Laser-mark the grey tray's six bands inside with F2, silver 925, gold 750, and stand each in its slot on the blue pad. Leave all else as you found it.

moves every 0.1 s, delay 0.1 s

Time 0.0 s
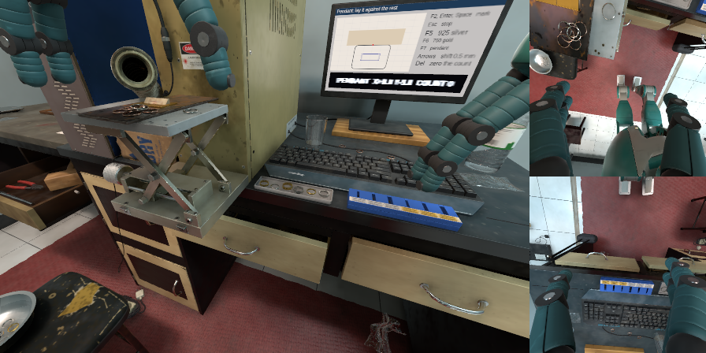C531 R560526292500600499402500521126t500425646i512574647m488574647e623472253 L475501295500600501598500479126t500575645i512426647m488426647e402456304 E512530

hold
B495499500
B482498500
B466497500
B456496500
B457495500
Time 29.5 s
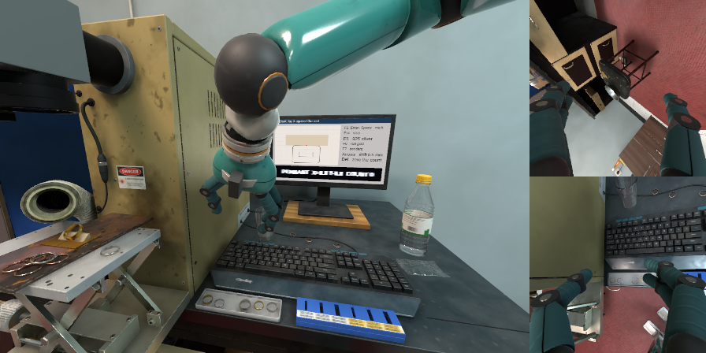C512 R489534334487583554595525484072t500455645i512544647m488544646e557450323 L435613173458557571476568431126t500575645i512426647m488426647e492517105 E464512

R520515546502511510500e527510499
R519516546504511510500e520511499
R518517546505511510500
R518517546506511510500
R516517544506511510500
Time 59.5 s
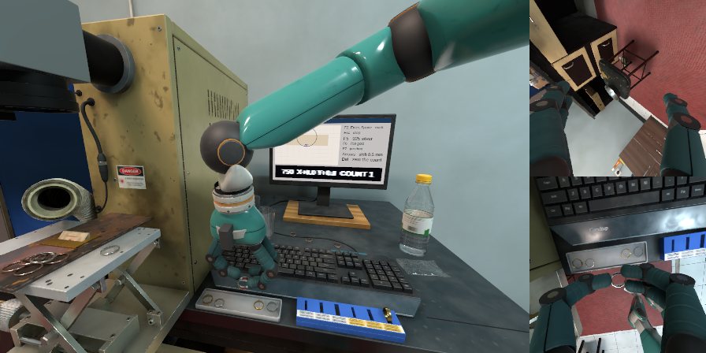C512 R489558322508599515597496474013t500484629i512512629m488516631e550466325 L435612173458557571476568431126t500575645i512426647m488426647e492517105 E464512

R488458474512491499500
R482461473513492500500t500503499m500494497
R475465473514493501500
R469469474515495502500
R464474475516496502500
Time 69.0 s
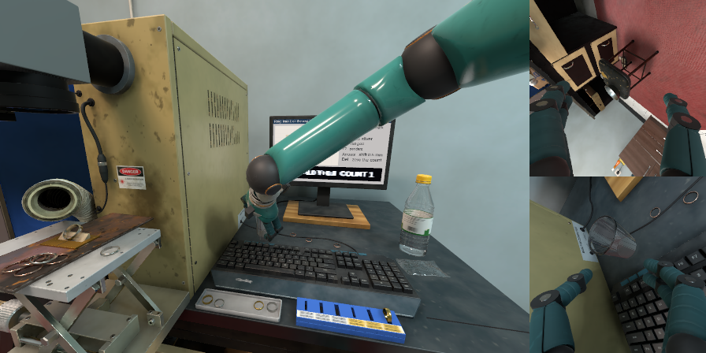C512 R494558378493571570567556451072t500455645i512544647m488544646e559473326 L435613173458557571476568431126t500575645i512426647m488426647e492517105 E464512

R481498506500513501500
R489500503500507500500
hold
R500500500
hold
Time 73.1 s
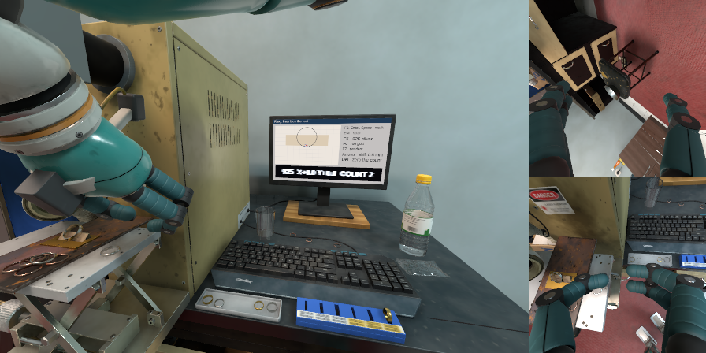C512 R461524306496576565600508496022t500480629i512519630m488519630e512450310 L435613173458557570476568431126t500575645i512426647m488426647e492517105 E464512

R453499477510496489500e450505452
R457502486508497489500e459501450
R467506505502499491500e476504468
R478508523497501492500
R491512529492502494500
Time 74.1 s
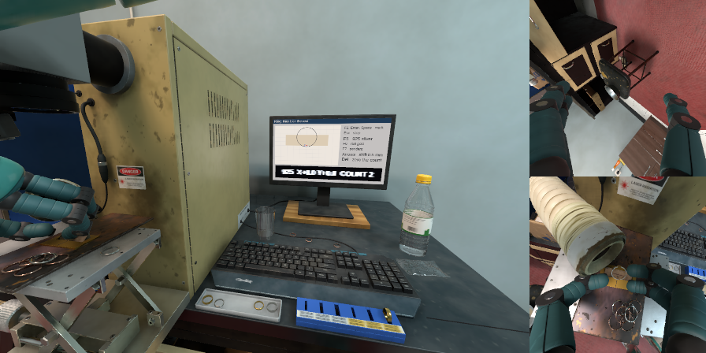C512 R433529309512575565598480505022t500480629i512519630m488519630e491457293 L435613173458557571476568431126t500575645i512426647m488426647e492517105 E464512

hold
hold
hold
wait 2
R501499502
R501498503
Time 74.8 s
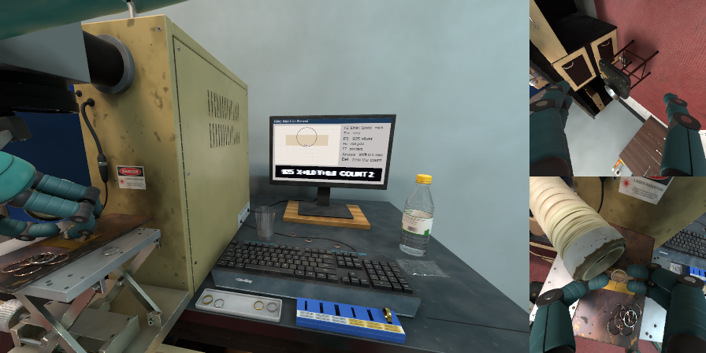C512 R433530309512577563598480506022t500480629i512519630m488519630e492457294 L435613173458557571476568431126t500575645i512426647m488426647e492517105 E464512

R501499503
R500501502
hold
R500501501
hold
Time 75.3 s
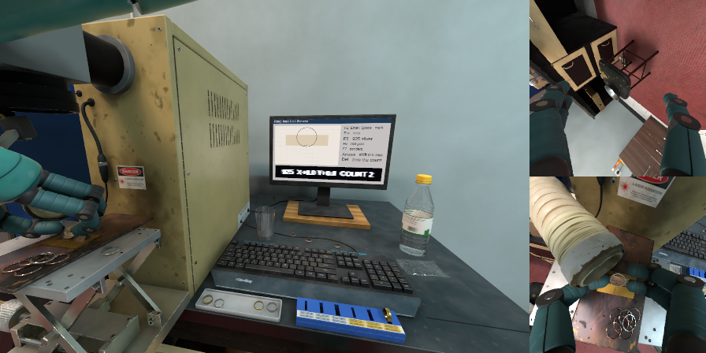C512 R433530310512577563598480506022t500480629i512519630m488519630e493457295 L435613173458557571476568431126t500575645i512426647m488426647e492517105 E464512

hold
Rt500504500i500496500m500496500
Rt500505500m500495500
Ri500496500m500495500
Rt500501500i500499500m500499500
Rt500500499m500499499
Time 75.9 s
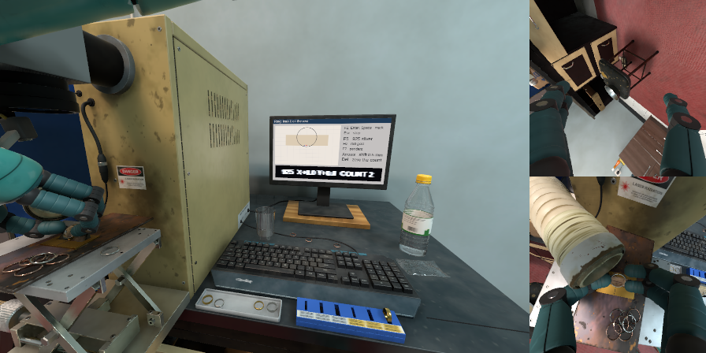C512 R433530311512577563598480506016t500483630i512516630m488516631e493457295 L435613173458557571476568431126t500575645i512426647m488426647e492517105 E464512

Rt500502498i500499499m500497498
R500500500
R500498499t500504498i500498499m500496499
R500496497
R499496492502501500500t500502499i500499500m500497499
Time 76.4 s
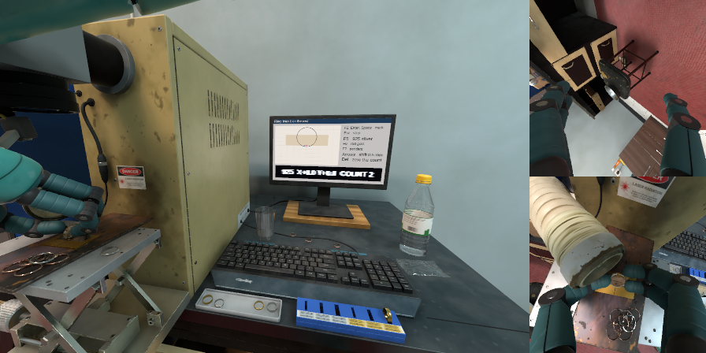C512 R433530310512577563598480506015t500483629i512514629m488516631e493457295 L435613173458557571476568431126t500575645i512426647m488426647e492517105 E464512

R498496487505501500500t500502499
R498495483511500500500m500496498
R499494481515500501500i500500501m500497499
R502491475513499504500
R507491471509498506500
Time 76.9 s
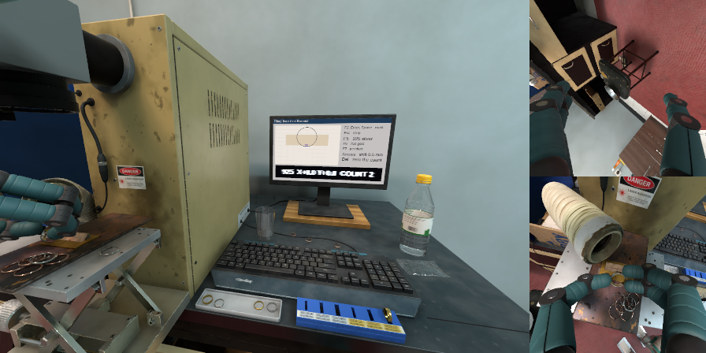C512 R433527303512566574598480503014t500483629i512514629m488516631e488456288 L435613173458557571476568431126t500575645i512426647m488426647e492517105 E464512

R509491473504498506500
R508493479500498505500e501488498
R504495489
R501499497
R500500500
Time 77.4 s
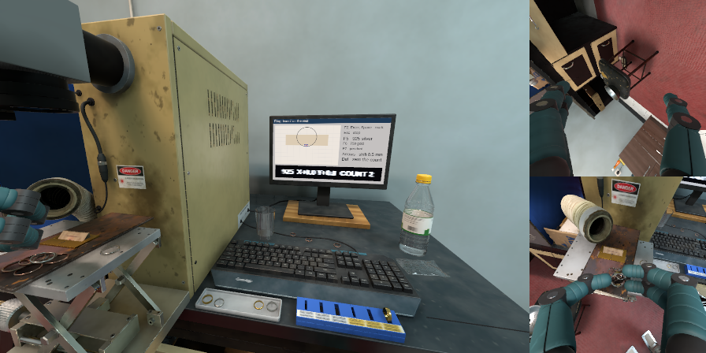C512 R436522292503561579599489505014t500483629i512514630m488516631e487451285 L435612173458557571476568431126t500575645i512426647m488426647e492517105 E464512

hold
R501500501499499501500
R508500505498496502500
R517499510497493504500
R526499516496490506500
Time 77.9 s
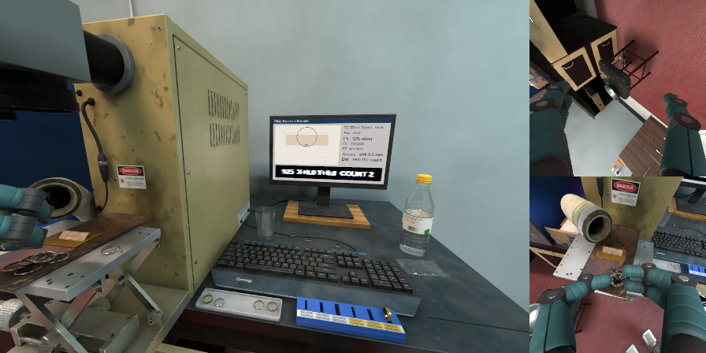C512 R437522292500562578599490508014t500483629i512514630m488516631e489449288 L435612173458557571476568431126t500575645i512426647m488426647e492517106 E464512

R533499520494487507500
R537499522494485508500
R538499523494485508500
R537501525493486508500
R536504529493486508500
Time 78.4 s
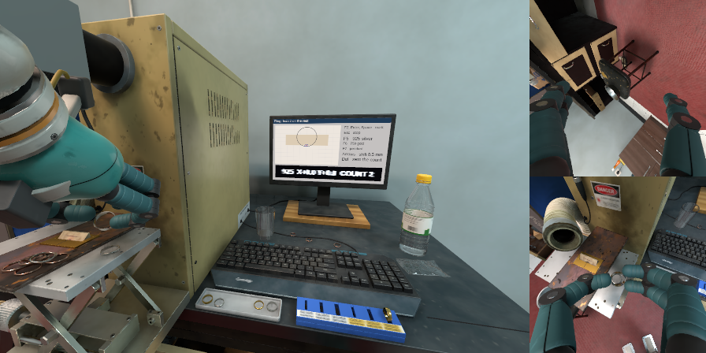C512 R454521303472568568595506532014t500483629i512514630m488516631e514441309 L435612173458557571476568431126t500575645i512426647m488426647e492517105 E464512

R534507535494487509500
R533509540494488510500
R529512543494489510500
R526514544495490510500
R523516539500490510500
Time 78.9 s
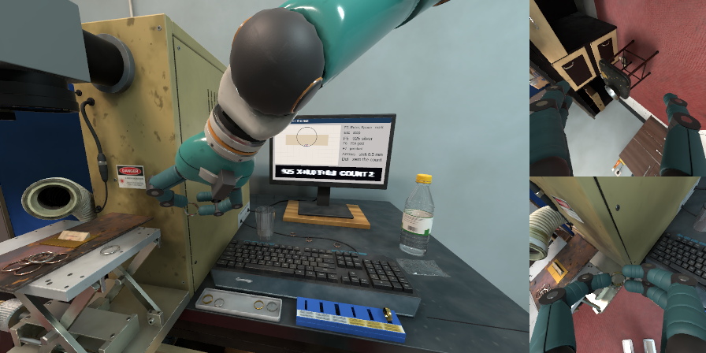C512 R471526322446568550581527551014t500483629i512514630m488516631e559445322 L435612173458557571476568431126t500575645i512426647m488426647e492517105 E464512

R521517533505488510500m500496498
R517515520508488509500t500503499i500499499
R513512508511489507500t500502499
R508510499514490506500i500500499m500497498
R507509495515490506500i500501500
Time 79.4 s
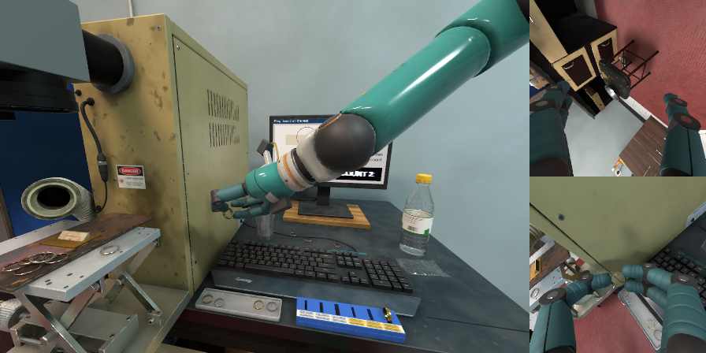C512 R481534336426553542564533570014t500484629i512513629m488516631e584457319 L435612173458557571476568431126t500575645i512426647m488426647e492517105 E464512

R512509493514490505500
R518511492515489503500m500497499
R524513490515488502500
R530514489514488501500
R536516489514488500500
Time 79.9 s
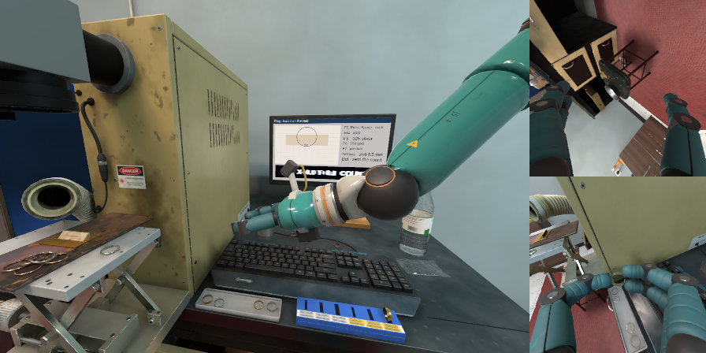C512 R488539333416538539547518586014t500484629i512514629m488516631e594467316 L435612173458557571476568431126t500575645i512426647m488426647e492517105 E464512

R541517488514488499500e522500486
R545518488513488498500e519495487
R546518488512489497500
R547519488512489497500
R546518488512488497500
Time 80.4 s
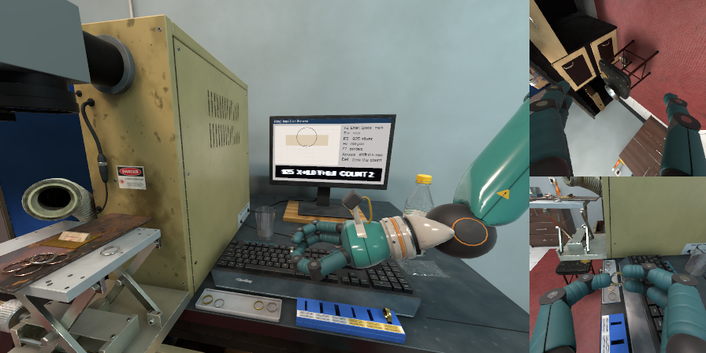C512 R510548326409531528527494596014t500484629i512514629m488516631e606467308 L435613173458557571476568431126t500575645i512426647m488426647e492517105 E464512

R541518489510490497500
R533518491508492498500
R520520495505495499500
R507521499502498500500
R501521500
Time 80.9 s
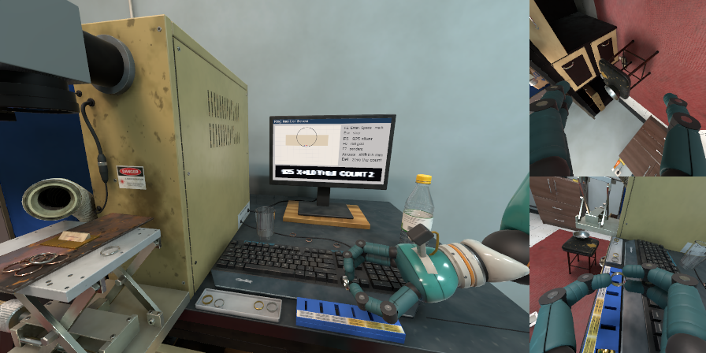C512 R532559320406531517509474596014t500484629i512514629m488516631e609470306 L435613173458557571476568431126t500575645i512426647m488426647e492517105 E464512

R500517500
R500510500
R500503500500500499500
hold
hold
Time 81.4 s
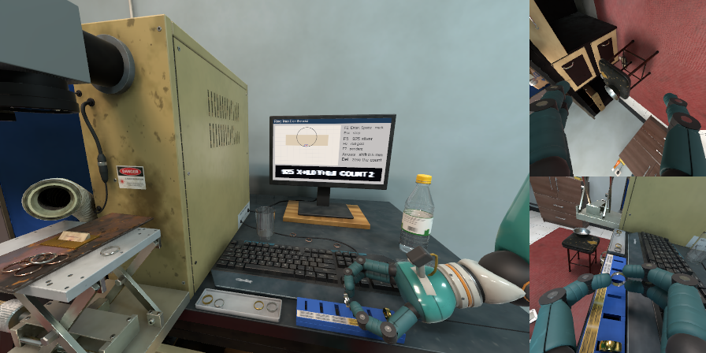C512 R533566320406531517508474596014t500484629i512514629m488516631e607476308 L435613173458557571476568431126t500575645i512426647m488426647e492517105 E464512

hold
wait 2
R497502501501501499500
R494504501501502498500
R493505501501503498500
R494505502501503498500
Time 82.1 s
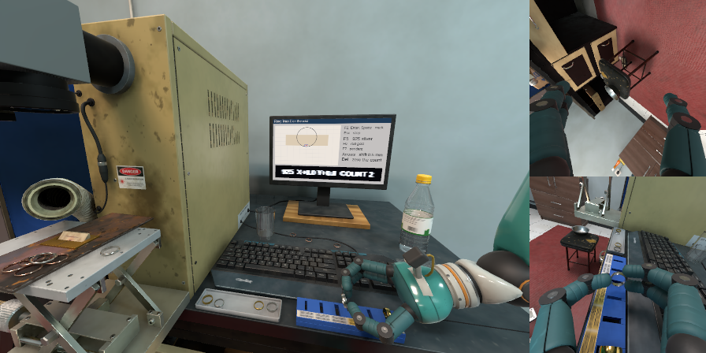C512 R532567320407532518509473596014t500484629i512514629m488516631e607476308 L435613173458557571476568431126t500575645i512426647m488426647e492517105 E464512

R495504501500502499500e494504504
R496503500
R497503501
R498503501
hold
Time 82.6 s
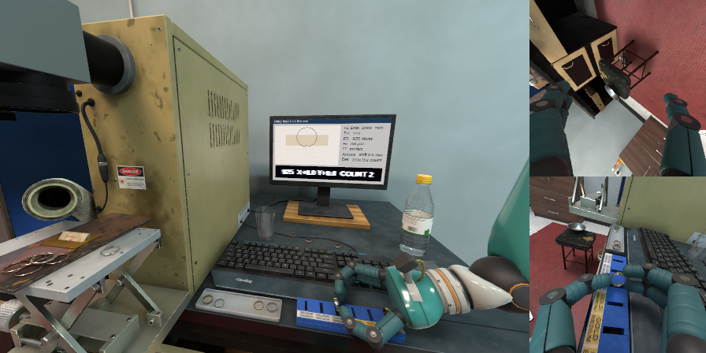C512 R529570321408534521512472595014t500484629i512514629m488516631e605478309 L435613173458557571476568431126t500575645i512426647m488426647e492517105 E464512

hold
hold
hold
hold
hold
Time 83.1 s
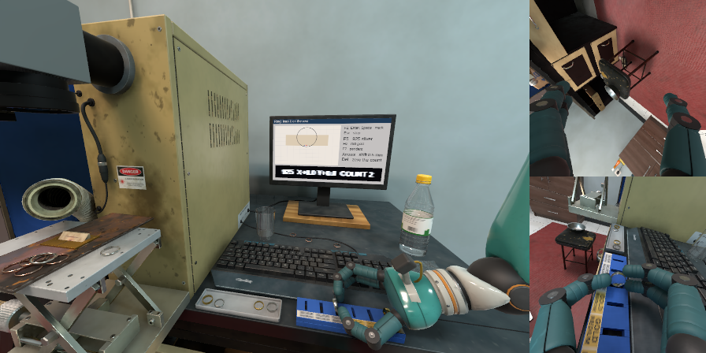C512 R528570321408534521512472595014t500484629i512514629m488516631e605478309 L435613173458557571476568431126t500575645i512426647m488426647e492517105 E464512

R500501500
R500502500
R500502500
hold
hold
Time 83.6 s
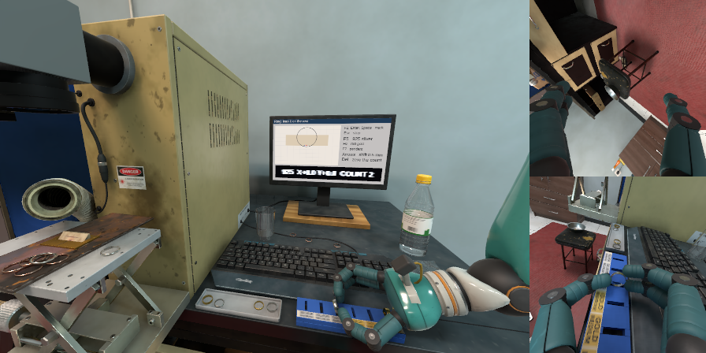C512 R529570321408534521512472595014t500484629i512514629m488516631e604479310 L435613173458557571476568431126t500575645i512426647m488426647e492517105 E464512

R501501500
R502501499
R502501499
R502500500
hold
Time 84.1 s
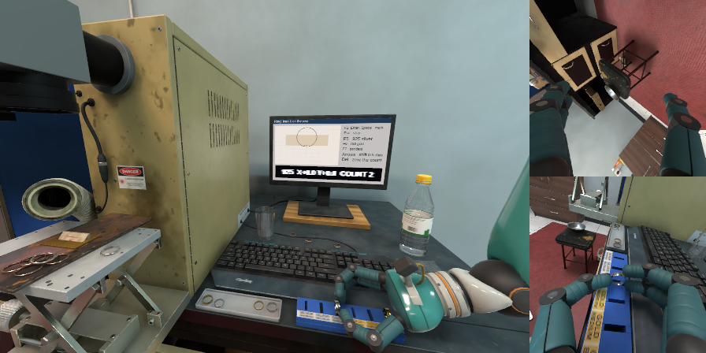C512 R529571321408534521512472595014t500484629i512514629m488516631e604479309 L435613173458557571476568431126t500575645i512426647m488426647e492517105 E464512

hold
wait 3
Rt500501500m500498499
Rt500499500m500499500
Rt500498500i500502500m500502500
Rt500497500i500503500m500503500
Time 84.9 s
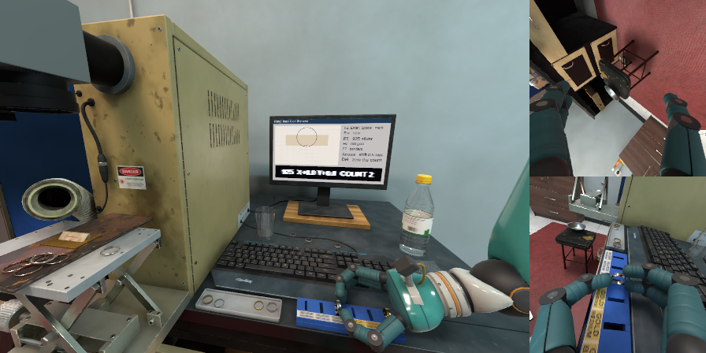C512 R529571321408534521512472595015t500483629i512514629m488516631e605479309 L435613173458557571476568431126t500575645i512426647m488426647e492517105 E464512

Rt500497500i500503500m500504500
hold
Rt500498500
Ri500501500
R500498500
R501494499t500499500
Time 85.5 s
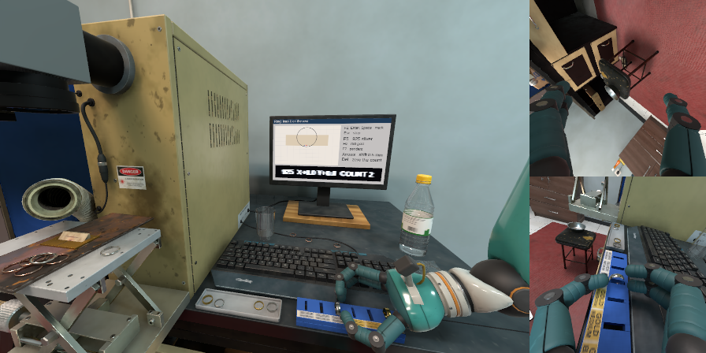C512 R529571321408534521512472595021t500480629i512517629m488520631e605479309 L435613173458557571476568431126t500575645i512426647m488426647e492517105 E464512

R502489499
R503487499i500501500
R504487499i500501501m500500499
R505488499t500501500i500501501
R504490499i500501501
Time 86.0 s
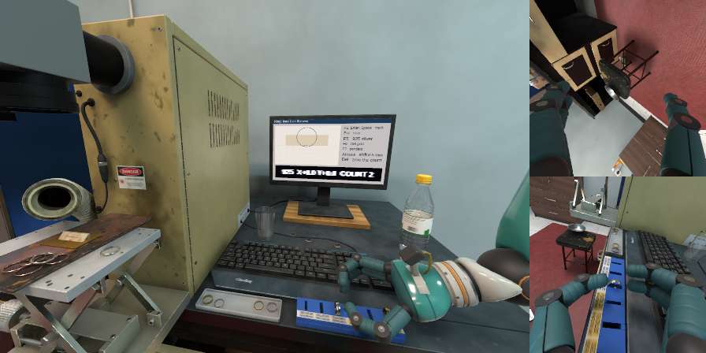C512 R531565320408534521512472595023t500479629i512518630m488520631e607474308 L435613173458557571476568431126t500575645i512426647m488426647e492517105 E464512

hold
hold
hold
hold
hold
R498496507497505501500t500491501i500509500m500508500
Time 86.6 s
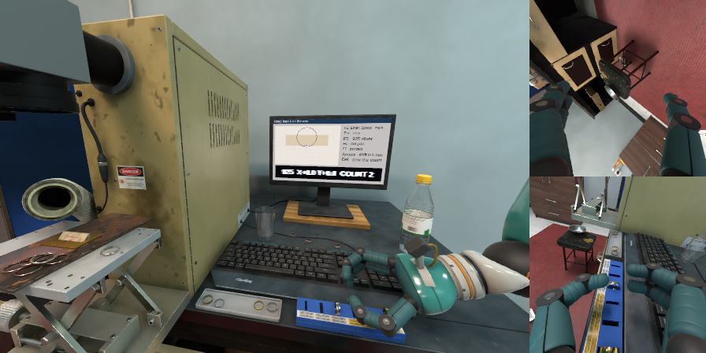C512 R532563320408534521512472595022t500480629i512519631m488520630e609472306 L435613173458557571476568431126t500575645i512426647m488426647e492517105 E464512

R495492514494510501500t500485504i500517506m500517506
R493489518492513502500t500482511i500520515m500520515
R491488520491515503500t500480515i500520515m500520515
R492488521491516502500m500512509
R492487521491515502500
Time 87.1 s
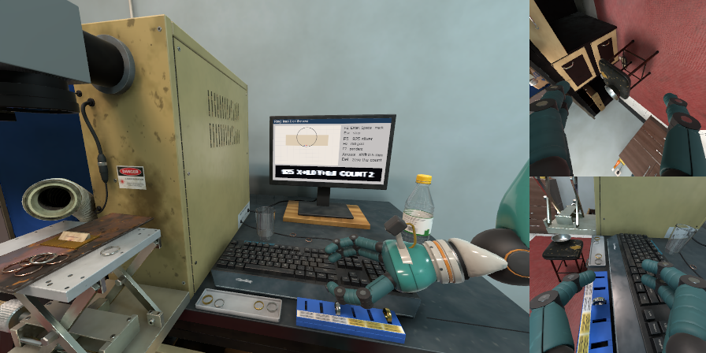C512 R528558329413535536533486593069t500457642i512543645m488543645e609469306 L435613173458557571476568431126t500575645i512426647m488426647e492517105 E464512

R492488520491515503500
R492488520491516503500
R492489519490516502500
R492490518490515502500
R493492517490515502500
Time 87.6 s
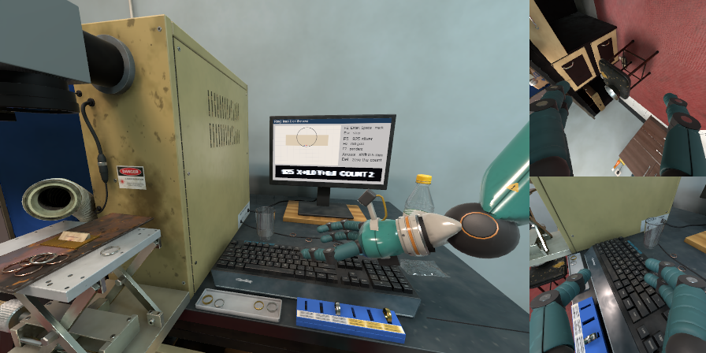C512 R524552341425540553559504580076t500453646i512546647m488546646e609466306 L435613173458557571476568431126t500575645i512426647m488426647e492517105 E464512

R494493516490515503500
R495495514490515503500
R495496514489515502500
R495496513489514502500e491495506
R496498511489514502500e490494507
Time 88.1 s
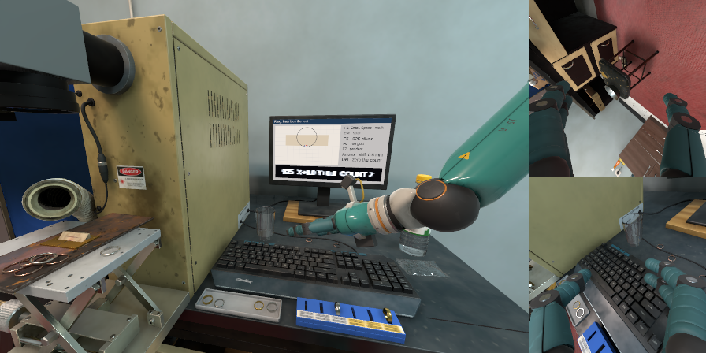C512 R521549349440548564578521558076t500453646i512546647m488546646e606464308 L435613173458557571476568431126t500575645i512426647m488426647e492517105 E464512

R497499509489515501500
R497500507488514501500
R495500506488514502500
R492500505488514502500
R489499502488514501500
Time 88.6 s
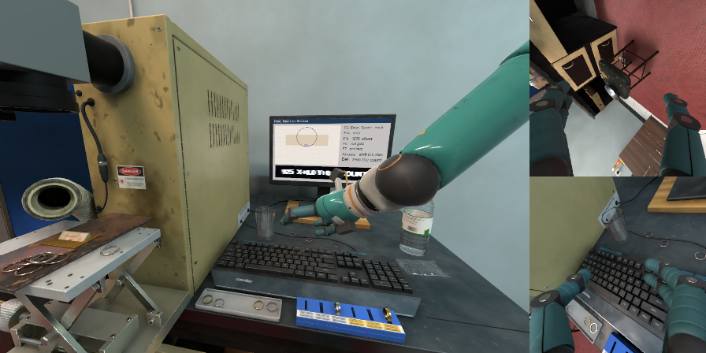C512 R520549353454560566589532533076t500453646i512546647m488546646e601462311 L435612173458557571476568431126t500575645i512426647m488426647e492517105 E464512

R487498498488514501500
R483498493487513501500
R480498489487513501500
R478498486487513500500
R478500483487513500500
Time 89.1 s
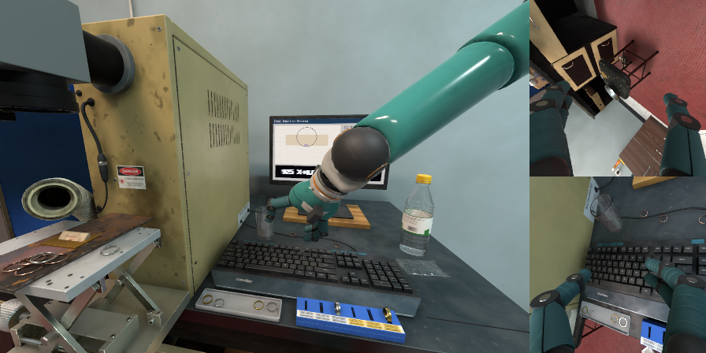C512 R511548350470575559592538497076t500453646i512546647m488546646e591460317 L435613173458557571476568431126t500575645i512426647m488426647e492517105 E464512

R479502482487513500500
R481504482487513499500
R483505483487513499500
R484506482487513500500
R485507482487513499500
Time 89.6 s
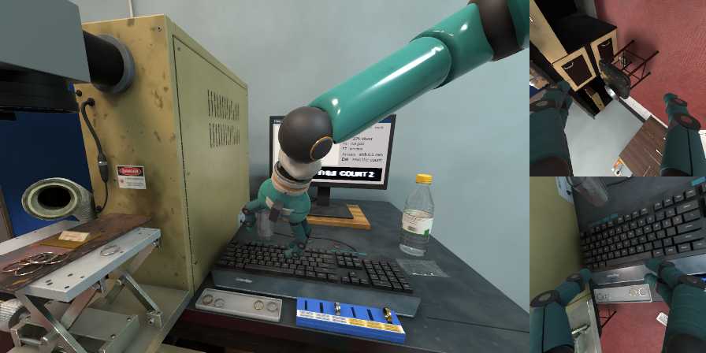C512 R501550340484588544588533465076t500453646i512546647m488546646e576461322 L435613173458557571476568431126t500575645i512426647m488426647e492517105 E464512

R485507481487513499500
R485507481488514499500
R487508482488514499500
R487508482488513499500e481504502
R487508482488513499500e482504502
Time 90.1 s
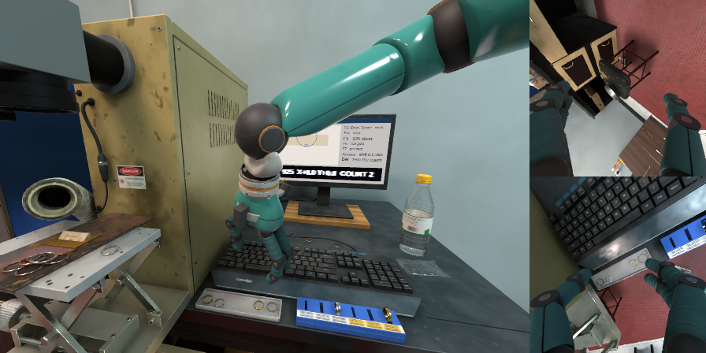C512 R494554330494596527577521440076t500453646i512546647m488546646e564464325 L435613173458557571476568431126t500575645i512426647m488426647e492517105 E464512

R486508482488513500500
R487510483488513500500
R486511484489512500500
R487515487490510500500
R488518493494506500500
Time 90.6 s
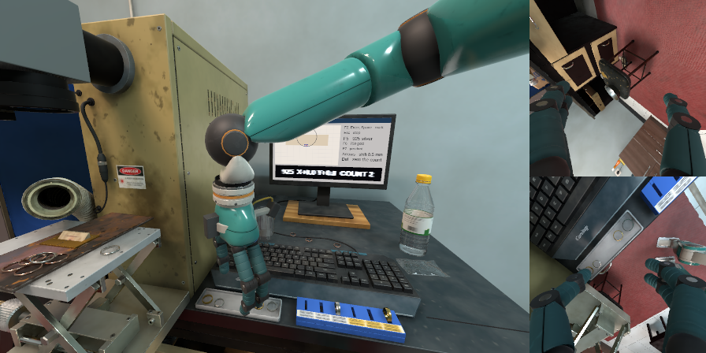C512 R486560319500600504558503419076t500453646i512546647m488546646e554469326 L435612173458557571476568431126t500575645i512426647m488426647e492517105 E464512

R490517499498502500500
R495511500
hold
hold
hold
